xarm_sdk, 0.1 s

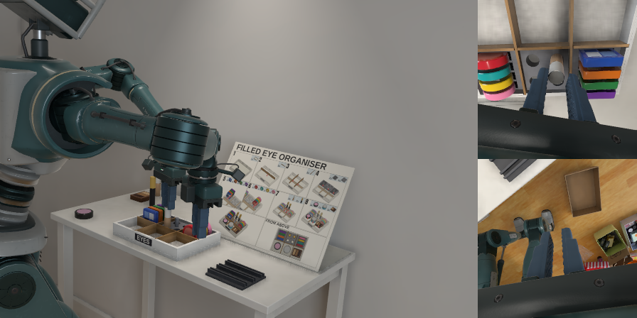R 298 -302 159, 0 0 -100, -5 -100 0, 13. L 404 61 100, 0 0 -100, -5 100 0, 24. Base. Camera -296 -1292 604, 56 80 -23, 83 -56 7
right.set_servo_cartesian([298.3, -301.8, 159.3, -179.7, 0.1, -2.8])
right.set_gripper_position(100)
left.set_servo_cartesian([404.4, 60.9, 99.6, 180.0, -0.2, -177.1])
left.set_gripper_position(185)
base.move(0.0, 0.0, 0.0)

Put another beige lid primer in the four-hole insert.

right.set_servo_cartesian([298.2, -301.6, 159.5, -179.7, 0.1, -2.9])
left.set_servo_cartesian([410.0, 76.2, 130.5, 179.9, -0.2, -175.6])
